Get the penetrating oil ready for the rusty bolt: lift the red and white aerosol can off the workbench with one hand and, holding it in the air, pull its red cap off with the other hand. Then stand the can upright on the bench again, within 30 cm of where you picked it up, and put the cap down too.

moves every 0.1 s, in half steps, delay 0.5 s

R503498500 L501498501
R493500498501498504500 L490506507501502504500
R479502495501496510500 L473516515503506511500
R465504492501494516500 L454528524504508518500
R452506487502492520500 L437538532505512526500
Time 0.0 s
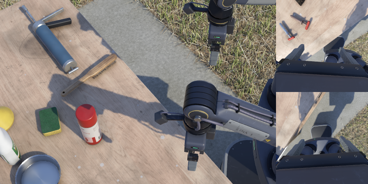C557 R542744446500600500517500599110e611715470 L520745363500600500517500598110e590719350

R442508486504490524500 L428544538506514530500
R434506483504488527500 L424546539508514531500
R433506481502488528500 L424546539510514531500
R431506483501488530500 L427546539512516533500
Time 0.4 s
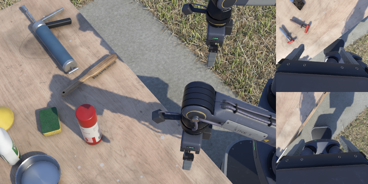C557 R539745445495600501515500599110e610715470 L516748365495600501520500598110e590719350

R431506483501488530500 L428548541512516533500
R433506481501488530500 L433546536512516533500
R433506478498488530500 L435544536513516531500
R433504478498488530500 L437544535513514531500
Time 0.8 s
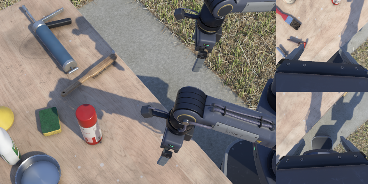C557 R526746441478598502507500600110e608716467 L500758373475597508529500596110e589719350

R433504481498488530500 L440544535515514530500
R431504480498488530500 L440546535516516532500
R433504478498488530500 L444546534518516530500
R436502478495488530500 L450544531518516530500
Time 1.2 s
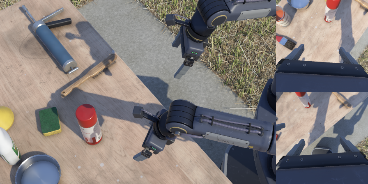C557 R510748437458591499498500600110e606716465 L485768381455587520541500591110e587720349

R438502481496488528500 L453542528519516529500
R444504484496490525500 L458540526518514527500
R452502485495490521500 L467536520516512523500
R459500486494492520500 L473530518515510522500
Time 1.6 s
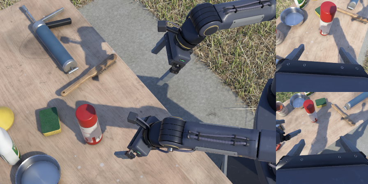C557 R495749432440580494490500599110e603717464 L472778388441573534550500586110e582722349

R465500489497494517500 L480522514512508516500
R473500492497494514500 L487518512510508513500
R485498495 L491510508507506507500
L498502504504502504500
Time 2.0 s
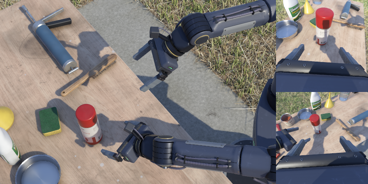C557 R482750428427567487482500598110e599719463 L462788394433555550560500580110e573728343

hold
R503498503 L504498502500500500500
hold
hold
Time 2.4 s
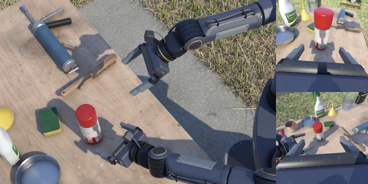C557 R475751426421558481477500597110e596720463 L457793397431543558564500576110e565739332

hold
hold
R506496503 L504496504
hold
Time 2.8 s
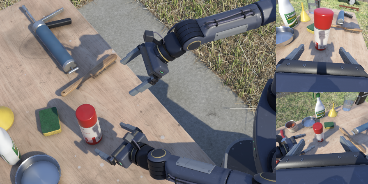C557 R474751425421558481477500597110e595720463 L457793397431542559565500576110e564742329

hold
L503498500
hold
L498500504
L485510517
L471520528
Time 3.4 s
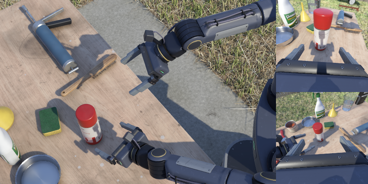C557 R475751425421558481477500597110e595720463 L457793397431542559565500576110e564741330

L457528538
L452530543
L454530541
L458526537
L465524533
L471520528499500501460
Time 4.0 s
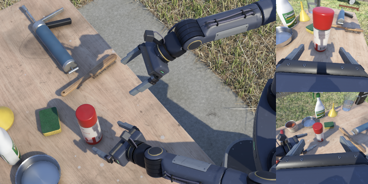C557 R475751425421558481477500597110e595720463 L454795400431542559565500576110e560744332

L478514521500500500460
L485508517500500500460
L494504508500500500460
L500500503500498500460
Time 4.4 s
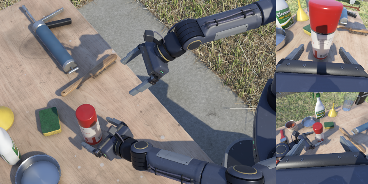C557 R475751425421558481477500597110e595720463 L443802408431542559565500576110e549750339

L503498500500498500472
hold
hold
hold
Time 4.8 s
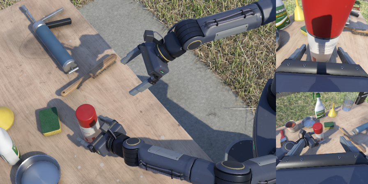C557 R475751426421558481477500597110e595720463 L438806413431542559565500576092e544754343

hold
L503476503
L507454504500502500500
L522434512500506503500
L538428519500510503500
L553434530500514500500
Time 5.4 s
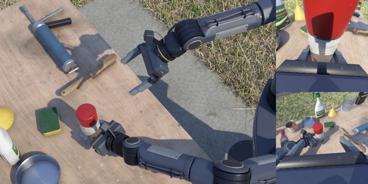C557 R475751425421558481477500597110e595720463 L438806413431542558564500577065e543754344

L563446537500518500500
L564464539500518500500
L557476531500516500500
R503498503500500503500 L547484527500514500500
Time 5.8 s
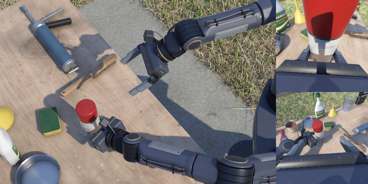C557 R475751426421558481477500597110e595720463 L439799414432542560566500575065e546750345

L536490521500510500500
R504498502500500500500 L522494512
hold
hold
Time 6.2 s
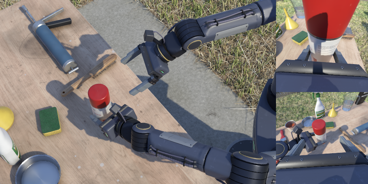C557 R475750426421558481477500597110e595720463 L451788421439542567574500567065e553742344

R501498501
R499500501
R483510497
R468520492
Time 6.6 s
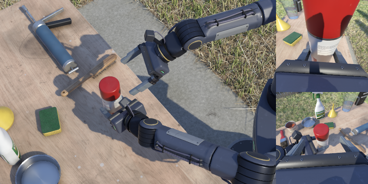C557 R475750426420557481477500597110e596720463 L459786425444542571579500562065e556740343

R455526490
R451526489
R455526490
R462522492499500501460
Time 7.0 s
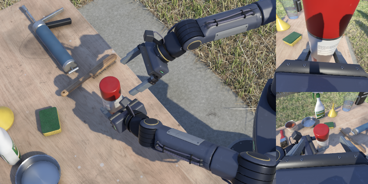C557 R474751426420558481477500597110e595720463 L459786425444542571579500562065e556740343

R473516492499500501460
R480512497500500500460
R490504498
R499500501500500500461
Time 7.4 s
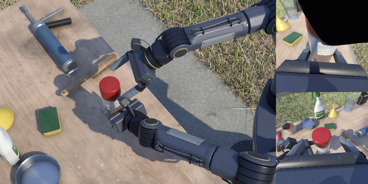C557 R464757423421558481477500597110e587725460 L459786425444542571579500562065e556740343

hold
hold
hold
hold
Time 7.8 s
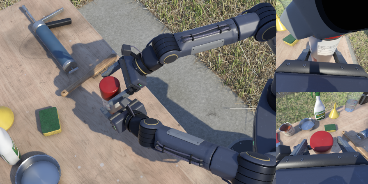C557 R458760421421558481477500597088e580729457 L459786425444542571579500562065e556740343

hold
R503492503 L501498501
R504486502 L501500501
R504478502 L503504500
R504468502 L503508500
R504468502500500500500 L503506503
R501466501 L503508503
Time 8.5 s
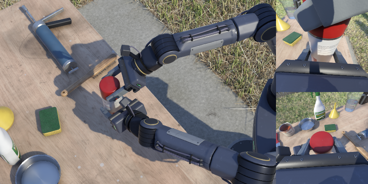C557 R458760421421558481477500597065e579730457 L459786425444542571579500562065e556740343

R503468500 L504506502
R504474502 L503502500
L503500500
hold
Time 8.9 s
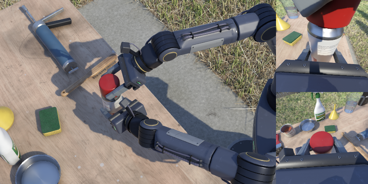C557 R458756421421558481477500597065e579730457 L459787425444542571579500562065e555741342

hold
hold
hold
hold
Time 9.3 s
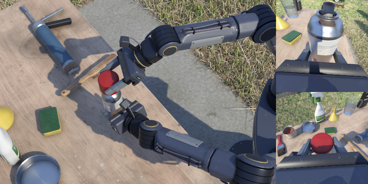C557 R458750421420557481477500597066e578731457 L459789425444542571579500562065e555742342

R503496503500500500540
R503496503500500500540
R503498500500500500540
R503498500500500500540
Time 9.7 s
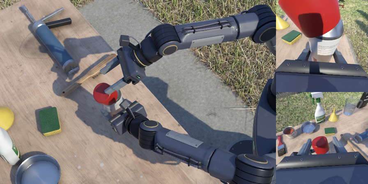C557 R458750421420557481477500597061e578731457 L459789425444542571579500562065e555742342

R504498502500500500530
hold
hold
hold
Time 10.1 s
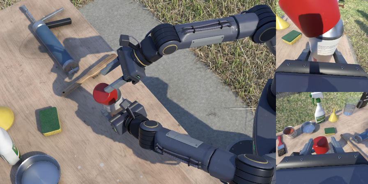C557 R458750422420558481477500597056e578731457 L459789425444542571579500562065e555742342

R507504502500500497500 L508498503
R517512503502500490500 L520498506
R527522505503500483500 L532498508
R534530507505500479500 L542500510
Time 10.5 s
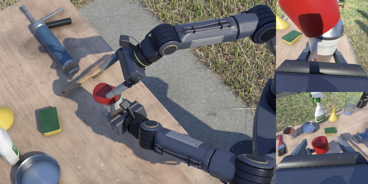C557 R458750421421558481477500597098e578731457 L459789425444542571579500562065e555742342

R537534507506500475500 L545502513
R538534505506500475500 L545502513
R537534507505500476500 L544502511
R534528507505500479500 L538500511
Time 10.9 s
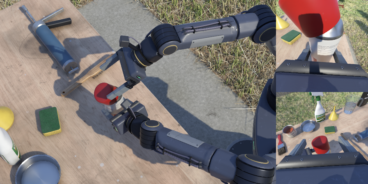C557 R459751422422560481477500597101e578731457 L460789425444542571579500562065e555741341

R530524505505500482500 L534500509500502500500
R525520504505500485500 L528500506
R520516503502500487500 L524500505
R515512505502500490500 L520498506
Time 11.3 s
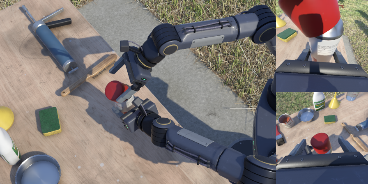C557 R466758423434573484477500597101e578731457 L469790428444542571579500562065e560739339

R513508505502500493500 L513498505
hold
hold
hold
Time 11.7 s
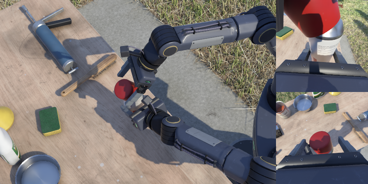C557 R472764423445582487477500597101e577732456 L476791429445542572579500561065e562737338

R501498501500500500460
R501498501500500500460
R504498502500500500460
R504498502
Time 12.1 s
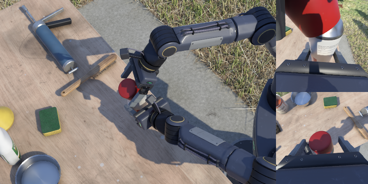C557 R474766424449585488477500597101e576732456 L478791430445542572579500561065e563737337

hold
R501498501500500500470
R503500503
hold
R504496502500500503500
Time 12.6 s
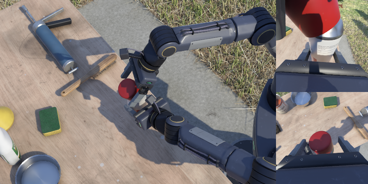C557 R474766424449585488477500597093e576732456 L478791430445542572579500561065e563737337

R506492503498500507500e518488499
R507484504495500513500
R510476505495500518500
R510470507494500522500
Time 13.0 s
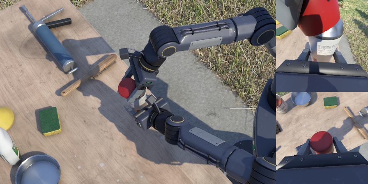C557 R474766424449585488477500597069e576732456 L478791430445543572579500561065e563737337

R510466507494500525500
R510464507494500528500
R511462509494500528500
R511464509494500525500
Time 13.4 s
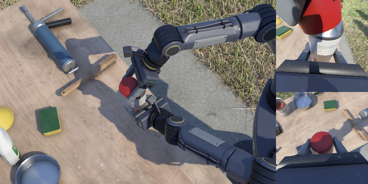C557 R474764424444582487477500597067e580730456 L478791430445542572579500561065e563737337

R511468506494500522500
R507478504497500517500
hold
hold
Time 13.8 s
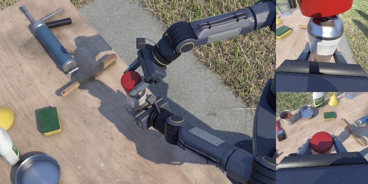C557 R476757425429569483477500597067e590723461 L478791430445542572579500561065e563737337

hold
hold
R504500521 L485498493
R505506540500502500500 L464500485
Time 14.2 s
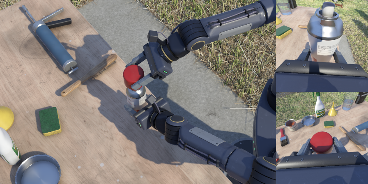C557 R477752426420557481477500597067e598719464 L478791430445542572579500561065e563737337

R504530551 L443504477
R503558547 L433506473
R505580540 L423510468501502501500
R505592528500502500500 L422512467
R505596520 L427518467e457538513
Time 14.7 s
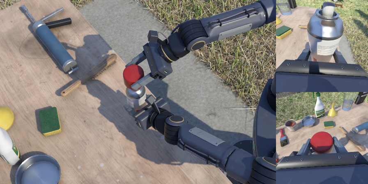C557 R477752427420557481477500597067e598719465 L477791429445542572579500561065e563737337

R504596516 L436520473e460536516
R504594513 L448522480
R503592509 L457528480499500501500
R503582506 L471528486
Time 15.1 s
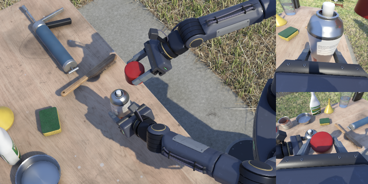C557 R477763437420557482478500597067e599718470 L463793424445542572580500560065e555744338

R504576504 L480528491500500500500
R503568503 L490526495
R503560503 L496520498
R504550502 L500510500
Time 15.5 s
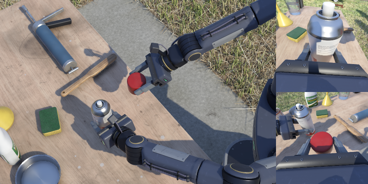C557 R478784440420557482478500598067e595720469 L448798417446542573580500560065e547752340

R503542503 L501502501500500500540
R501532501 L504500502500500500540
R501526501 L504500502500500500540
R503514500 L504500502500500500540
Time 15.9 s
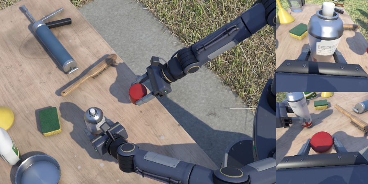C557 R478801441420557482478500598067e589723466 L443805415446542573580500560065e543758340

L501498501500500500531
hold
hold
hold
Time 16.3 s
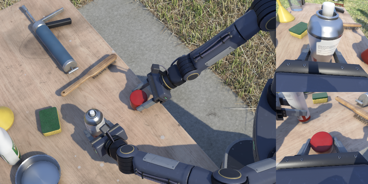C557 R478810441420557482478500598067e584726463 L442806415446542573580500560065e542759340

R503498500500500500493
R503498500500500500504
hold
hold
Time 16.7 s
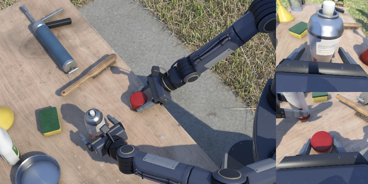C557 R478812441420557482478500598062e583726463 L442806415446542573580500560105e542759340

R501498501500500500540 L513488488
R501498501500500500540 L525478471
R503498500500500500537 L535466456
L542458449
L545450443
R504494502 L544446445
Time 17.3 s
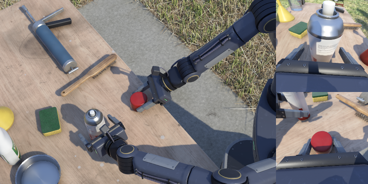C557 R478812441420557482479500598061e583726463 L442806415446542573580500560110e542759340

R515480505 L540448452
R531460509 L535450459
R548440513 L528458468
R560430514 L522466477
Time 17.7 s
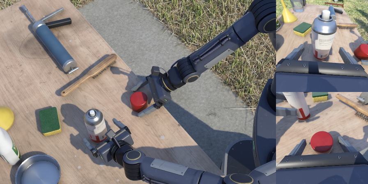C557 R478812441420557482478500598101e583726463 L449800406446542573580500560110e550754333

R565428516 L513478488
R560434514 L506490497
R551446513
R539458510
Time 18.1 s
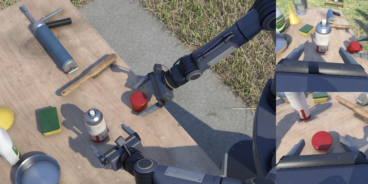C557 R481808442420557482478500598110e587724464 L457789395446542573580500560110e561746328

R522478506
hold
hold
hold
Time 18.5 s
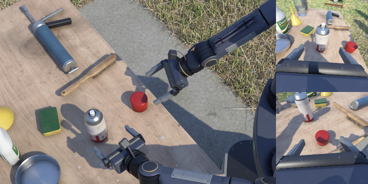C557 R493794445420557482478500598110e604717469 L460785392446542573580500560110e565743327

hold
hold
hold
hold
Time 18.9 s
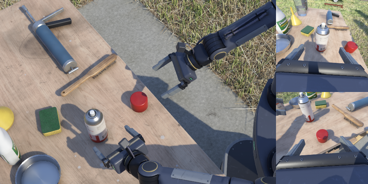C557 R499788446420557482479500598110e611715472 L460785392446542573580500560110e565743327

hold
hold
hold
hold
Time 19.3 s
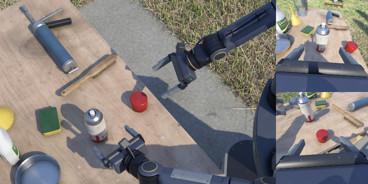C557 R498789446420557482479500598110e611715471 L460785392446542573580500560110e565743327

hold
hold
hold
hold
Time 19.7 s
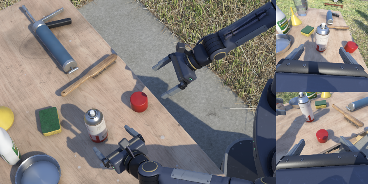C557 R498789446420557482479500598110e611715471 L460785392446542573580500560110e565743327

done
